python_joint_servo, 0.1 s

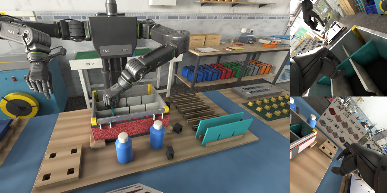R joints 115 74 -116 123 65 -62 56, 493 -298 206, 0 0 -100, 100 -1 0, 14, tips 13 21 105, 13 57 105, 5 36 62, -8 34 56, -18 33 50. L joints 87 21 -103 89 105 -35 -30, 498 -80 110, 5 -12 -99, -6 99 -12, 13, tips 13 -22 105, 13 -58 106, 6 -36 62, -8 -34 53, -18 -32 48. Torso joints 730. Base. Camera 1034 -86 482, -82 25 -52, 28 96 1
right.servo_j([2.010, 1.300, -2.016, 2.143, 1.133, -1.084, 0.974])
right.gripper.move(0.014)
right.move_thumb(0.013, 0.021, 0.105)
right.move_index(0.013, 0.057, 0.105)
right.move_middle(0.005, 0.036, 0.062)
right.move_ring(-0.008, 0.034, 0.056)
right.move_little(-0.018, 0.033, 0.050)
left.servo_j([1.513, 0.359, -1.792, 1.554, 1.839, -0.603, -0.515])
left.gripper.move(0.013)
left.move_thumb(0.013, -0.022, 0.105)
left.move_index(0.013, -0.058, 0.106)
left.move_middle(0.006, -0.036, 0.062)
left.move_ring(-0.008, -0.034, 0.053)
left.move_little(-0.018, -0.032, 0.048)
torso.move(0.730)
base.move(0.000, 0.000, 0.000)

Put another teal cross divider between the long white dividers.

right.move_index(0.013, 0.058, 0.105)
left.servo_j([1.519, 0.361, -1.790, 1.557, 1.841, -0.607, -0.512])
left.gripper.move(0.012)
left.move_thumb(0.013, -0.021, 0.105)
left.move_index(0.012, -0.056, 0.106)
left.move_ring(-0.008, -0.034, 0.054)
left.move_little(-0.018, -0.033, 0.050)
